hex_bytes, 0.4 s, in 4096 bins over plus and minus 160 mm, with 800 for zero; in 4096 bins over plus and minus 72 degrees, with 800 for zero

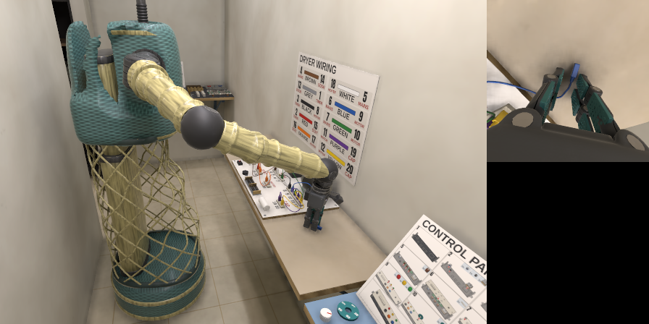R 288 719 945, -5 100 3, -51 0 -86, 26. Base. Camera 1589, 2 45 90, 100 -3 0

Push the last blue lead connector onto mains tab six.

8017FD80F8097F97FEDAE800800800
